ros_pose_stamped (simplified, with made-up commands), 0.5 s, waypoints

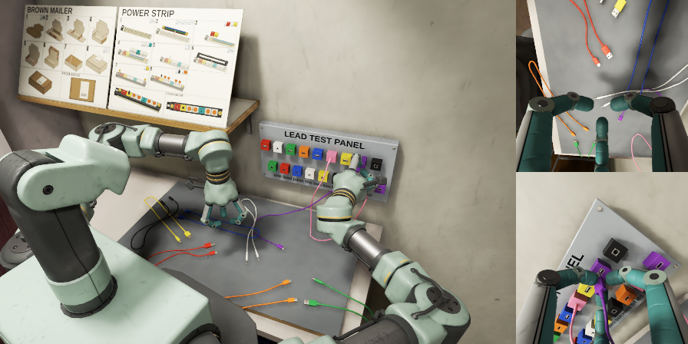R 738 -101 248, 99 14 -2, -1 -6 -100, 14, tips 0 -15 132, 13 7 132, -13 7 132. L 455 164 141, 0 -1 -100, 69 72 0, 27, tips 0 21 132, 19 -11 132, -19 -11 133. Base. Camera -73 -357 799, 66 50 -56, 57 -82 -6
right_pose: {position: {x: 0.7385, y: -0.1006, z: 0.2485}, orientation: {x: -0.553, y: 0.453, z: -0.476, w: 0.513}}
right_gripper: {position: 0.0138}
right_thumb: {thumb_x: 0.0000, thumb_y: -0.0147, thumb_z: 0.1323}
right_index: {index_x: 0.0128, index_y: 0.0075, index_z: 0.1324}
right_middle: {middle_x: -0.0133, middle_y: 0.0073, middle_z: 0.1325}
left_pose: {position: {x: 0.4552, y: 0.1644, z: 0.1411}, orientation: {x: 0.371, y: 0.929, z: -0.003, w: 0.001}}
left_gripper: {position: 0.0271}
left_thumb: {thumb_x: 0.0000, thumb_y: 0.0215, thumb_z: 0.1322}
left_index: {index_x: 0.0186, index_y: -0.0106, index_z: 0.1321}
left_middle: {middle_x: -0.0190, middle_y: -0.0107, middle_z: 0.1326}
base: {forward: 0.0000, left: 0.0000, turn_left: 0.000}

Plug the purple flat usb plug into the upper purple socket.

right_pose: {position: {x: 0.7331, y: -0.1012, z: 0.2499}, orientation: {x: -0.553, y: 0.453, z: -0.476, w: 0.512}}
right_gripper: {position: 0.0070}
right_thumb: {thumb_x: 0.0000, thumb_y: -0.0097, thumb_z: 0.1323}
right_index: {index_x: 0.0088, index_y: 0.0055, index_z: 0.1324}
right_middle: {middle_x: -0.0090, middle_y: 0.0046, middle_z: 0.1327}
left_pose: {position: {x: 0.4551, y: 0.1644, z: 0.1411}, orientation: {x: 0.371, y: 0.929, z: -0.003, w: 0.001}}
left_gripper: {position: 0.0270}
left_thumb: {thumb_x: 0.0000, thumb_y: 0.0216, thumb_z: 0.1322}
left_index: {index_x: 0.0185, index_y: -0.0107, index_z: 0.1321}
left_middle: {middle_x: -0.0190, middle_y: -0.0107, middle_z: 0.1327}
base: {forward: -0.0001, left: 0.0000, turn_left: 0.000}
